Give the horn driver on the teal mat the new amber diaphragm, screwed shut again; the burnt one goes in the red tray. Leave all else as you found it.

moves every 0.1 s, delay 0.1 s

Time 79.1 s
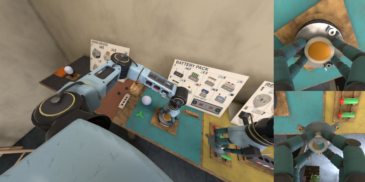C550 R583603265500600500589500455010t518485629i519511630m481511630r481487630e611552195 L545638310500600500555500416048t519532631i519468631m481468631r481532631e477560336 E541550

Lt500503500i500493500r500508500
Li500495500m500494500r500506500
hold
Lm500498500
hold
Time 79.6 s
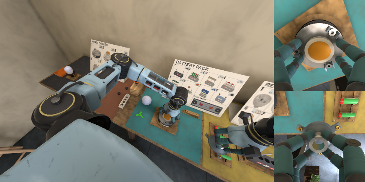C550 R583603265500600500589500455010t518485629i519511630m481511630r481487630e611552194 L545638310500600500555500416062t519538631i519459631m481459631r481542631e477560336 E541550

Lt500496500i500506500m500506500r500493500
Lt500495500i500508500m500508500r500491500
hold
L499495500i500509499m500509499r500491499
L499484500i500504500m500505500r500495500
R495500505 L498474501t500505500i500496500m500496500r500504500
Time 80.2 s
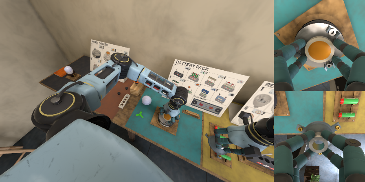C550 R583603265500600500589500455010t518485629i519511630m481511630r481487630e611552194 L545637310500600500555500416049t519533631i519468631m481468631r481532630e477560336 E541550

R487500513 L495467504
R476502526 L489464512500498500500t500509500i500489500m500489500r500511500
R465503539500501500500 L482462524500496500500
R457505549 L475460534500493501500
R453505553501502500500 L470459540499491501500
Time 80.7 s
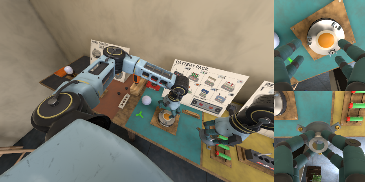C550 R575604275499600500589500455010t518485629i519511630m481511630r481487630e610553205 L541623316501600500557500418067t519542631i519459631m481459631r481541631e471554339 E541550

R452505554 L468459542499490501500
R452505553502502500500 L468459542500489501500
R453508552 L468459542500489501500e464483500
R454512551502502500500 L468459542500489501500
R461519544 L468460544500489501500
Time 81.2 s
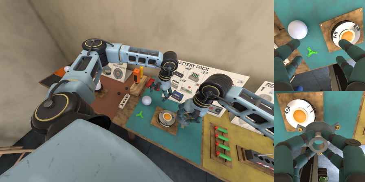C550 R556607298500600499588500453010t518485629i519511630m481511630r481487630e599555232 L529605334501600500569499427069t519543631i519457631m481458631r481542631e454547340 E541550

R470528533 L467461544500489501500
R482532519 L466465545500489501500
R491531509 L465469547501489501500
R497523502 L464475549501489501500
R500513499 L463480551501489501500
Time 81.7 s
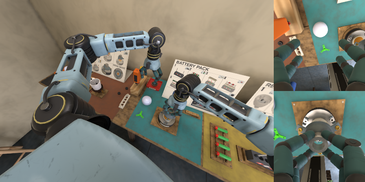C550 R546619310500600500588500452010t518485629i519511630m481511630r481487630e587559244 L515591354500600500579499439069t519543631i519457631m481458631r481542631e441543338 E541550

L462487551500489501500
L463493549500490501500
L468497542501493501500
L475499532
L484499520
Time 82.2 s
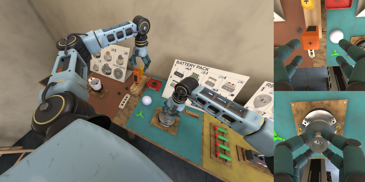C550 R546622310500600501588501452010t518485629i519511630m481511630r481487630e587561244 L501586374500600499587499450069t519543631i519457631m481458631r481542631e435543337 E541550

L491499510
Le501497500
hold
hold
hold
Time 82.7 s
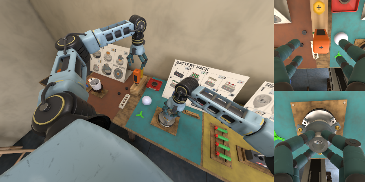C550 R546622310500600501588501452010t518485629i519511630m481511630r481487630e587561244 L497587379500600500587500451069t519543631i519457631m481458631r481542631e434543337 E541550

hold
hold
R501499498 L501499498
L501499497
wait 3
R500506499500501500500 L499506495t500495500i500505500m500505500r500495500
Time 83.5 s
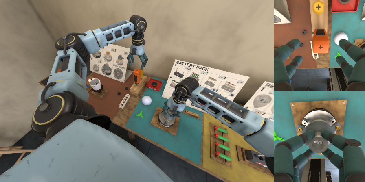C550 R546622310500600501588501452010t518485629i519511630m481511630r481487630e587561244 L498587378499600500587500451069t519543631i519457631m481458631r481542631e434542337 E541550

R500512499 L499515492501499500500
R500516499499501500500 L499529492t500499500i500502500m500502500r500498500
R500516499 L499540493502500499500t500495500i500509500m500509500r500491500
R500513499500501500500 L499544495t500499500i500501500m500501500r500499500
R500510499 L499542497t500494500i500508500m500509500r500491500
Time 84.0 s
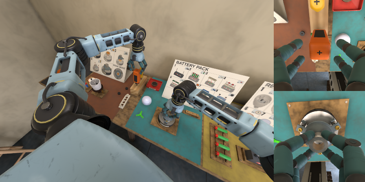C550 R546627310500600500587500451010t518485629i519511630m481511630r481487630e586563244 L497597376500600502587501451057t519537631i519464631m481464631r481536631e432545336 E541550

R500507499 L499533498500500500500i500505500m500504500r500496500
R500505498 L500523498t500495500m500505500r500495500
R500503498 L500513498t500495500i500505500m500505500r500495500
Lt500495500i500505500m500505500
R500498499 Lt500495500i500505500m500505500r500495500
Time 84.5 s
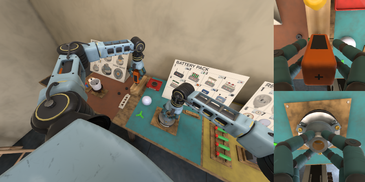C550 R546630310500600500587500450010t518485629i519511630m481511630r481487630e585565244 L497609376500600502587501451044t519530631i519470631m481471631r481530631e431549336 E541550

R500496499 Lt500495500i500505500m500501500r500495500
R500498499 Lt500498500i500500499m500499500r500501500
R500500498 L500498498t500495499i500509498m500509498r500492498
R500503498 L500496498t500489497i500519495m500519495r500483495
R500504498 L500493499t500485495i500525492m500525492r500476492
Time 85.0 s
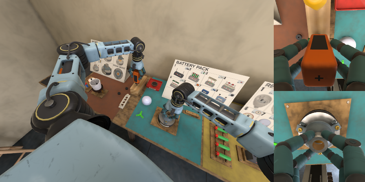C550 R546630310500600500587500450010t518485629i519511630m481511630r481487630e585565244 L497609376500600502587501451038t519527631i519473631m481473631r481527631e431549336 E541550

R500504498
R500504497
hold
hold
hold
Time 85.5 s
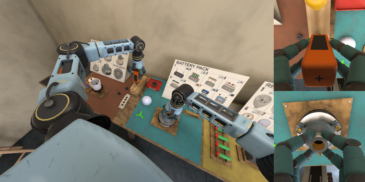C550 R546632310500600500587501450010t518485629i519511630m481511630r481487630e585566244 L497608376500600502587501451036t519526630i519474631m481474631r481526631e431549336 E541550

Rt500504498i500490495m500491496r500511495 L500486498t500478492i500535485m500534485r500466485
Rt500501500i500500501m500501500r500499500 L500473498t500471487i500544476m500543476r500457476
R500499498t500498500i500502500m500502500r500498500 L500456498500497500500i500544475m500544475r500456476
R500497498t500496500i500504500m500504500r500496500 L501447497500494500500r500457475e505485501
R500488498t500489500i500515499m500513500r500489500 L503448496500488500500i500544474e505483500
R501478498t500483501i500520499m500519500r500484500 L505455493500483499500e507485501
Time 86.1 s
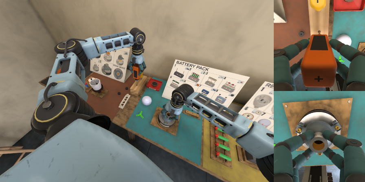C550 R546632309500600500587500450016t519482630i519514631m481514630r481484630e585565244 L497596376500600502589501454034t519525630i519474631m481474631r481525630e431546336 E541550

R503472496503503501500t500490502i500515500m500514501r500487501 L509466489500479499500
R506472494505506502500t500497501i500507500r500494500 L513474484500477500500
R510477491509510504500i500501500r500498500 L517481480500476500500
R513482488511513505500 L519486478500476500500
R514486487513515506500 L520491477500477499500
